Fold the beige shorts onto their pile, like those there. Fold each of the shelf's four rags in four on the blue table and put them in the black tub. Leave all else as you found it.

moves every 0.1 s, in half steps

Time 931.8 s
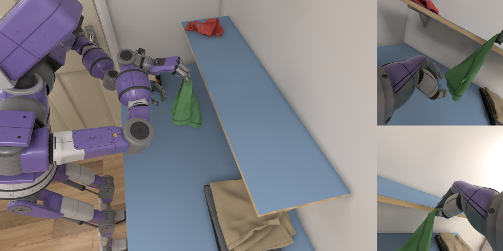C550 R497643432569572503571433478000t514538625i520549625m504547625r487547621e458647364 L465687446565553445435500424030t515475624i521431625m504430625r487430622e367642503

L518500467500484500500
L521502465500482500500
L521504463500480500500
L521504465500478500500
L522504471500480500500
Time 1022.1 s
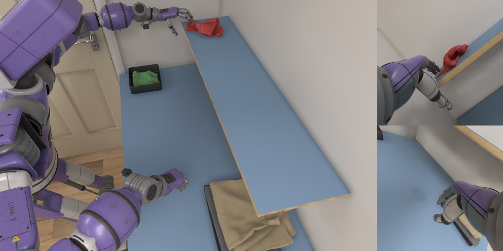C550 R482694344494600506574500568028t515525624i521568625m504568625r488569622e428624265 L491653542563576513423564497090t515506624i521401625m504401625r487400622e375629505

L502516498
L502510500
hold
L500502500
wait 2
L496500499
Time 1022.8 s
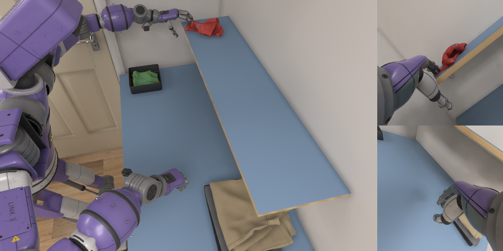C550 R481694344494600506574500568028t515525624i521568625m504568625r488569622e428623265 L491655542563576513423564497091t515506624i521400625m504401625r487400622e376631505

L493500497
L489502496i500502501
L487502493
L485500493
L485500493
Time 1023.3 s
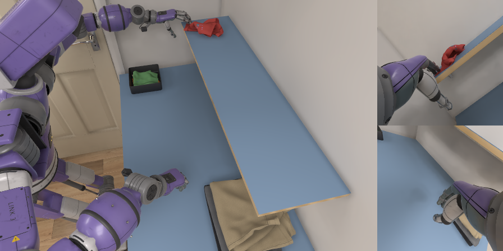C550 R482694344494600506574500568028t515525624i521568625m504568625r488569622e428624265 L488655541563576513423564497091t515506624i521400626m504400625r487400622e372629505

L483502493i500503500
L483502493
L483502493
L483500493
L485500493
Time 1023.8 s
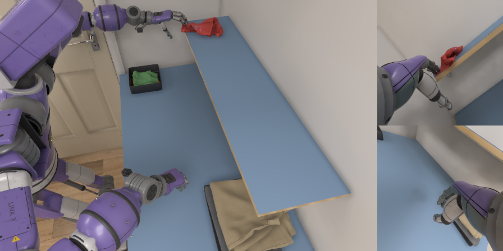C550 R482694344494600507574500568028t515525624i521568625m504568625r488569622e428624265 L483655539563576513423564496090t515506624i521400625m504400625r487400622e366627505

L485502493
L485502493
L485500493i501503501
L489500496
L493502497
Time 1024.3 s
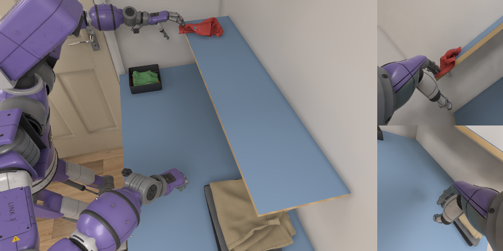C550 R481694344494600506574500568028t515525624i521568625m504568625r488569622e428624265 L479655537563576513423564496090t515506624i521401625m504400625r487400622e362625505

hold
L498502500
Li500503501
Li499503501
hold
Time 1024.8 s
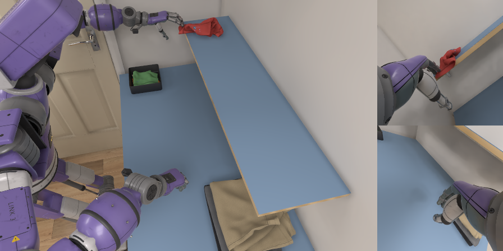C550 R481694344494600506574500568028t515525624i521568625m504568625r488569622e428624265 L479655537563576513423564496090t515506624i522401626m504400625r487400622e361625505

hold
hold
Li500503500
hold
Li500502500
hold
hold
Li500501500
hold
hold
hold
hold
Li500501501
hold
hold
Li500501500
hold
hold
hold
Li500501500
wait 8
Li500501501
Lt500499500i500503501m500502500
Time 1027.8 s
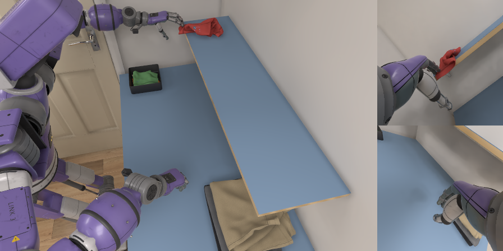C550 R481694344494600506574500568028t515525624i521568625m504568625r488569622e428623265 L479655537563576513423564497090t515506624i521400625m504400625r487400622e361625505

L502500498501496496500t500493500i500509500m500508500r500506499
L505500495501490494500t500488500i500511500m500512500r500511499
L505500493501492494500t500489500i500510500m500512500r500511500
L507502497501498492500t500490500i500512500m500512500r500512500
L506504499501500492500t500489500i500511500m500512500r500513500
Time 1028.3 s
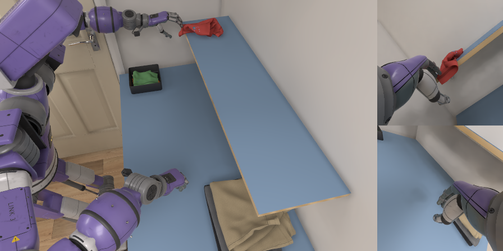C550 R481694344494600507574500568028t515525624i521568625m504568625r488569622e428623265 L480654536567572517428569494061t515491625i521414626m504416625r487415622e361626505

L504504501501500492500t500490500i500511500m500512500r500512500
L506502501500500492500t500491500i500512500m500505500r500506500
L506498503500500492500t500493500i500505500m500505500r500505500
L504498501501500492500t500497500i500504500m500503500
L504498501501500492500t500501500i500501500m499500500r500504500
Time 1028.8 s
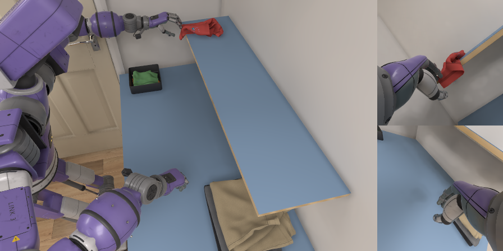C550 R482694344494600506574500568028t515525624i521568625m504568625r488569622e428624265 L482654536573567517433574494039t515480625i521426626m504427625r487426622e361633504

L504498501501500492500t500495499i500506499m500502500r500507500
L504498501501500492500t500499500i500501500m500501500r500501500
L504500499500500490500t500495499i500503500r500503500
L504498499500500490500t500501500i500498500r500497500e506542489
L506498501501500492500
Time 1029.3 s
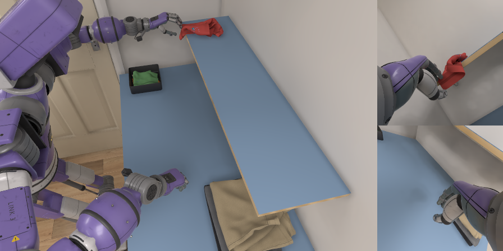C550 R482694344494600506574500568028t515525624i521568625m504568625r488569622e428623265 L483653536578560517440580495034t515478624i521429625m504428625r487429622e362642502

L506498503501500492500
L504498501500500492500
L504498499500500492500
L504498499501500492500e510536488
L504500501501498492500
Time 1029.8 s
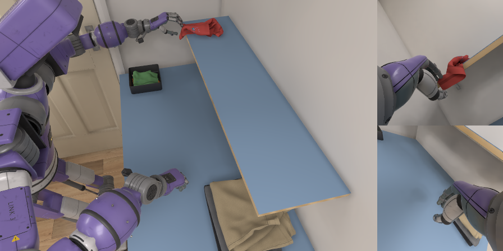C550 R482694344494600506574500568028t515525624i521568625m504568625r488569622e428623265 L484652536582554518446584495036t515479624i521428625m504428625r487427622e364650500

hold
L500500500500500498500
hold
hold
hold
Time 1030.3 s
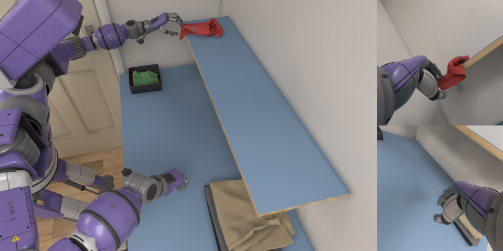C550 R482694344494600506574500568028t515525624i521568625m504568625r488569622e428623265 L484652536583553518447585495036t515479624i521428625m504428625r487427622e364653498

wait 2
L500502500t500505500i500495500m500495500r500495500
L498504500
L500506502
Le505514493
L504504501
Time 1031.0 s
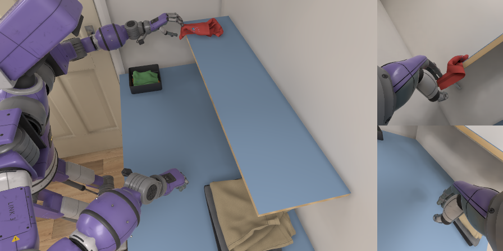C550 R481694344494600506574500568028t515525624i521568625m504568625r488569622e428623265 L484653537583553518447585495046t515484624i521423625m504423625r487423622e365655498

L508502501
L510502502
L511502504
L509502504
L507500503
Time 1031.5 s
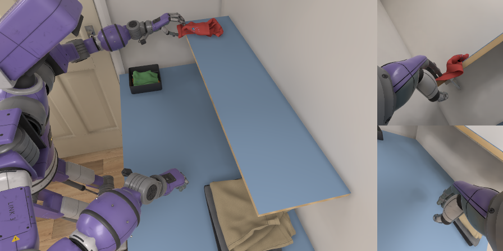C550 R482694344494600506574500568028t515525624i521568625m504568625r488569622e428623265 L487653537583553518447585495046t515484624i521422625m504423625r487423622e368656497

L506500501
hold
Li500501501
hold
Lt500496500i500503500m500503500r500503500
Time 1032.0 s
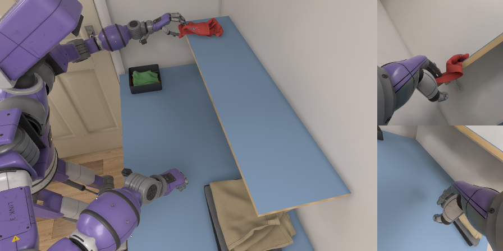C550 R481694344494600506574500568028t515525624i521568625m504568625r488569622e428623265 L487653537583553518447585495046t515484624i521422626m504423625r487423622e369655497

L502494500t500495500i500506499m500505500r500505500
L502488500t500495500i500506499r500505500
L500486500t500496500i500505500m500505500r500505500
L498488500t500496500i500504500m500505500r500505500
L496492497i500504500m500505500r500505500
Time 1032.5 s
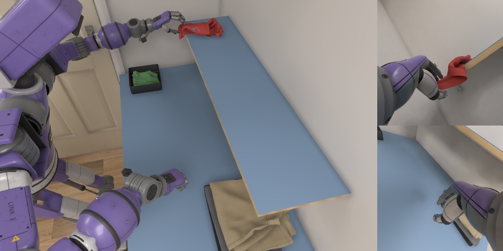C550 R482694344494600506574500568028t515525624i521568625m504568625r488569622e428623265 L487651537583553518447585495033t515478624i521429625m504429625r487430622e368653498

L496494497t500496500i500505500m500505500r500505500
L496494499t500496500i500504500m500505500r500505500
L498494500t500496500i500504500m500505500r500505500
L498494498t500496500i500505500m500505500r500505500
L496494497t500496500m500505500r500505500
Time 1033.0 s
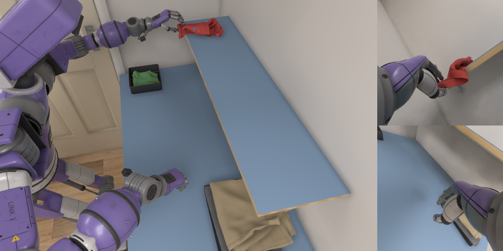C550 R482694344494600506574500568028t515525624i521568625m504568625r488569622e428623265 L487649537583553518447585495021t515472624i521436625m504437625r487438622e367652499

Lt500496500i500505500m500505500r500505500
L496498499t500496500i500505500m500505500r500505500
L496496499t500495500i500505500m500505500r500505500
L498496498t500495500i500505500m500505500r500506500
L498498498t500495500i500505500m500505500r500506500
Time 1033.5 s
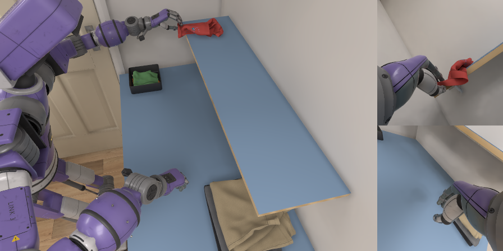C550 R482694344494600506574500568028t515525624i521568625m504568625r488569622e428623265 L486648537583553518447585495006t515465624i521443625m504445625r487446622e366651499

L498498498t500495500i500505500m500505500r501506500
L496498499t500495500i500506500m500505500r501505500
Lt500495500i500506500m500506500
Lt500494500i500506499
L500498500t500492499
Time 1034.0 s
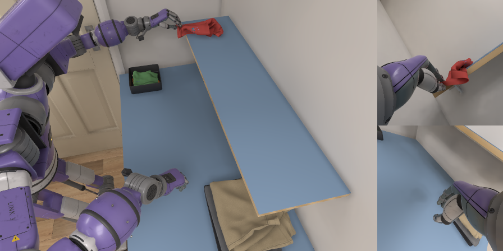C550 R482694344494600506574500568028t515525624i521568625m504568625r488569622e428623265 L485648536583553518447585495000t515462626i521448626m504452626r488452622e365651500

Lt500493498
Lt501488495i499508497m501504497
Lt501483494i499511496m501506497
Lt501481493i499511496m501506497
hold
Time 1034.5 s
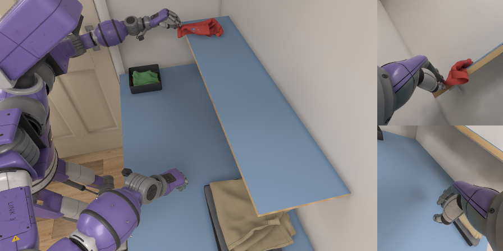C550 R482694344494600506574500568028t515525624i521568625m504568625r488569622e428623265 L485648536583553518447585495000t515460625i522449626m504453626r488453622e365650500

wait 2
L500498500i498510496
L500492498500504500500
L498482498500508502500
L494472497499512506500
L493466493499516508500
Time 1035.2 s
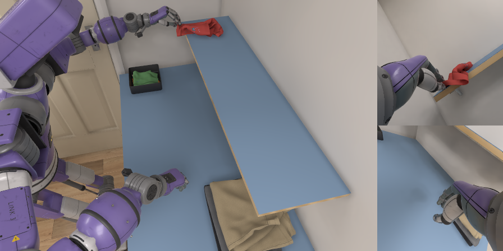C550 R482694344494600506574500568028t515525624i521568625m504568625r488569622e428623265 L485644536583555514445584498000t515460625i522449626m505453626r488453622e365647501

L494462491499520506500
L492460486499520508500
L490458480499518508500
L487456471499514508500e490466508
L486458465499512508500
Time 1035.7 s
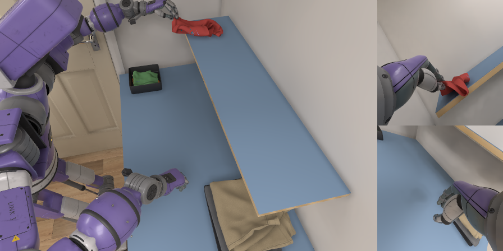C550 R482694344494600506574500568028t515525624i521568625m504568625r488569622e428623265 L482633530580560499440580507000t515460625i522449626m505452626r488453622e364637504

L485460463499512506500
L485464459501512506500
L488470455500512508500e486476501
L489474451499512508500e490488500
L488482453499510506500e492492500
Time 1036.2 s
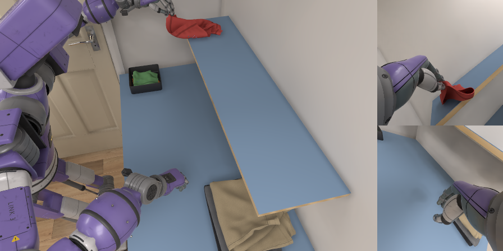C550 R482694344494600506574500568028t515525624i521568625m504568625r488569622e428623265 L478624518575566491435575513000t515460625i522449626m505452626r488453622e360629505

L491492470499506504500
hold
hold
hold
hold
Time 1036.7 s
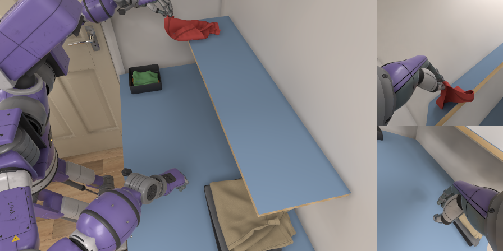C550 R482694344494600506574500568028t515525624i521568625m504568625r488569622e428623265 L477623514573567488435574515000t515460625i522449626m505452626r488453622e359628505

hold
hold
hold
L500498490500502500500
L500498478500504502500
L498498465502504502500
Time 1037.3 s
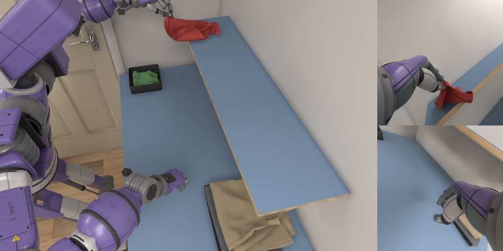C550 R482694344494600506574500568028t515525624i521568625m504568625r488569622e428623265 L477623511573567487434574516000t515460625i522449626m505452626r488453622e358628505

L498496457502506502500
L499496451499508504500
L498496447499508504500
L497498442501508504500
L497498442501508504500
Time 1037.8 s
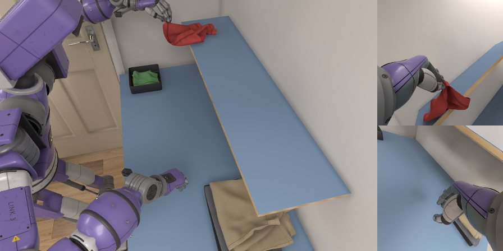C550 R482694344494600506574500568028t515525624i521568625m504568625r488569622e428623265 L476622498570570483433571520000t515460625i522449626m505452626r488453622e357627505

L496498446499508504500
L496498446499508504500
L496498444499508504500
L496498446499508504500
L496500444501508504500
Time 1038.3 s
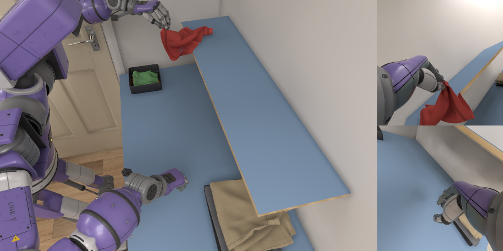C550 R482694344494600506574500568028t515525624i521568625m504568625r488569622e428623265 L475621482565572478432569525000t515460625i522449626m505452626r488453622e357624505

L496500446501508504500
L496502444499508504500
L494504444499508504500
L494506444501506504500
L494510446502504502500
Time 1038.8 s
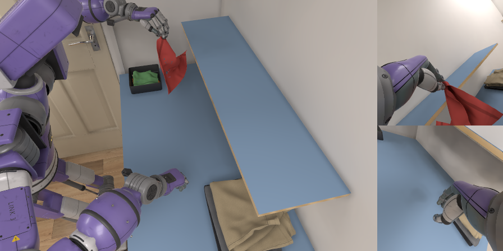C550 R482694344494600506574500568028t515525624i521568625m504568625r488569622e428623265 L474622467561575475431566530000t515460625i522449626m505452626r488453622e358616505

L493516448500506502500
L495520448499506504500
L495522450501504504500e509464498
L495526452502504502500e511466496
L493528452500504502500e513462494
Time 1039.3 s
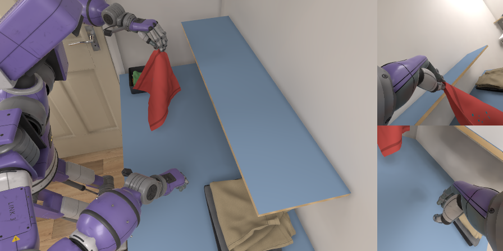C550 R482694344494600506574500568028t515525624i521568625m504568625r488569622e428623265 L472628453558577473431564534000t515460625i522449626m505452626r488453622e360607504

L493528452499504504500e516480499
L494528454501504504500e522508504
L495530460502504502500e522516504
L496522469
L496514479500502500500
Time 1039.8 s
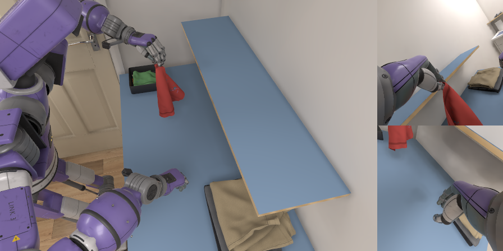C550 R482694344494600506574500568028t515525624i521568625m504568625r488569622e428623265 L470636442555579472430562537000t515460625i522449626m505452626r488453622e365607505

L498508489
hold
hold
hold
hold
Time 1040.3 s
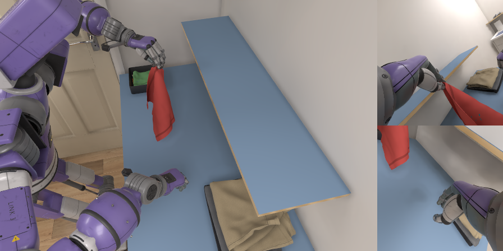C550 R482694344494600506574500568028t515525624i521568625m504568625r488569622e428623265 L470637440555579471431562537000t515460625i522449626m505452626r488453622e365608505

hold
hold
hold
hold
hold
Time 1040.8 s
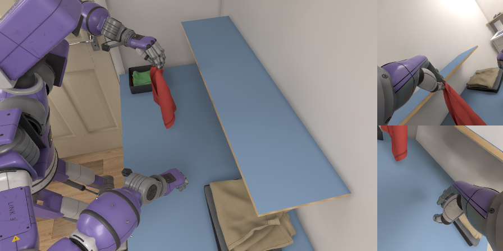C550 R482694344494600506574500568028t515525624i521568625m504568625r488569622e428623265 L470637441555579471431562537000t515460625i522449626m505452626r488453622e365608505

hold
hold
hold
hold
hold
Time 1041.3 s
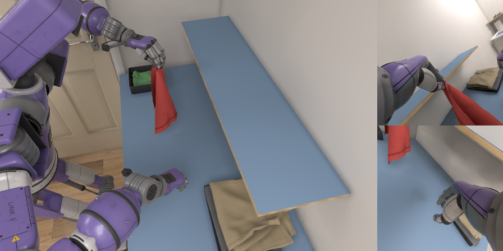C550 R482694344494600506574500568028t515525624i521568625m504568625r488569622e428623265 L470637441555579471431562537000t515460625i522449626m505452626r488453622e365608505

hold
hold
hold
hold
hold
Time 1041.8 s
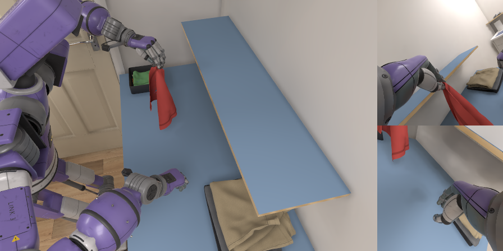C550 R482694344494600506574500568028t515525624i521568625m504568625r488569622e428623265 L470637441555579471431562537000t515460625i522449626m505452626r488453622e365608505

hold
hold
hold
hold
hold
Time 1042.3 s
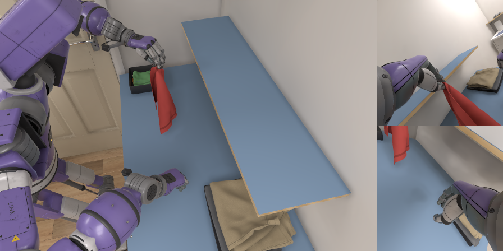C550 R482694344494600506574500568028t515525624i521568625m504568625r488569622e428623265 L470637441555579471431562537000t515460625i522449626m505452626r488453622e365608505

hold
hold
hold
hold
hold
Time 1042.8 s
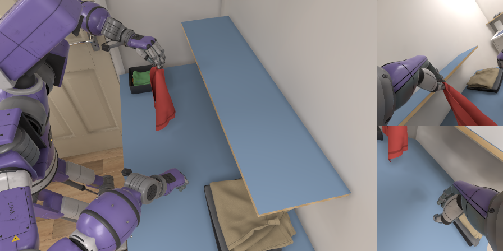C550 R482694344494600506574500568028t515525624i521568625m504568625r488569622e428623265 L470637441555579471431562537000t515460625i522449626m505452626r488453622e365608505

hold
hold
hold
hold
hold
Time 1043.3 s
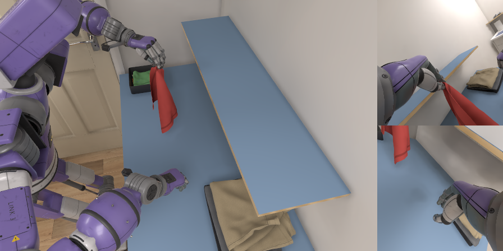C550 R482694344494600506574500568028t515525624i521568625m504568625r488569622e428623265 L470637441555579471431562537000t515460625i522449626m505452626r488453622e365608505

hold
hold
hold
hold
hold
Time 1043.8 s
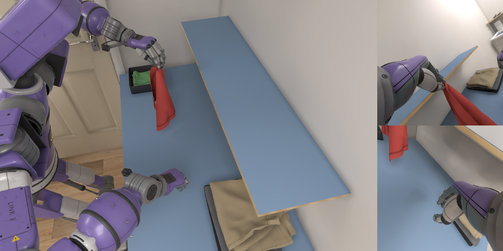C550 R482694344494600506574500568028t515525624i521568625m504568625r488569622e428623265 L470637441555579471431562537000t515460625i522449626m505452626r488453622e365608505

hold
hold
hold
hold
hold
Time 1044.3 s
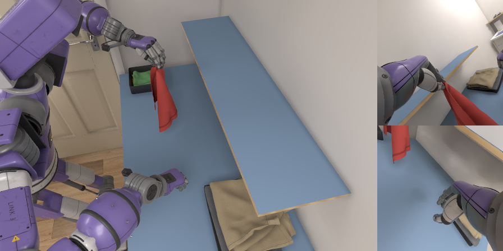C550 R482694344494600506574500568028t515525624i521568625m504568625r488569622e428623265 L470637441555579471431562537000t515460625i522449626m505452626r488453622e365608505

hold
hold
hold
hold
hold
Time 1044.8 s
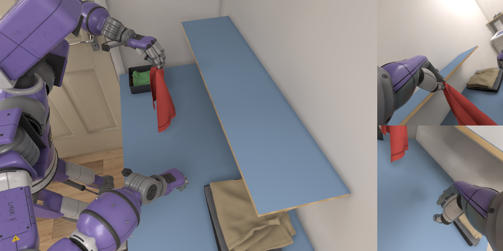C550 R482694344494600506574500568028t515525624i521568625m504568625r488569622e428623265 L470637441555579471431562537000t515460625i522449626m505452626r488453622e365608505

hold
hold
hold
hold
hold
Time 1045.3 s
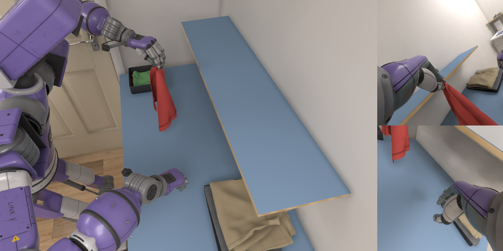C550 R482694344494600506574500568028t515525624i521568625m504568625r488569622e428623265 L470637441555579471431562537000t515460625i522449626m505452626r488453622e365608505

hold
hold
hold
hold
hold
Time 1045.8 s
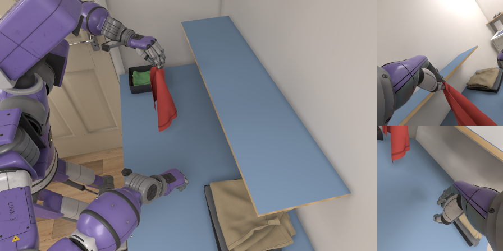C550 R482694344494600506574500568028t515525624i521568625m504568625r488569622e428623265 L470637441555579471431562537000t515460625i522449626m505452626r488453622e365608505

hold
hold
hold
hold
hold
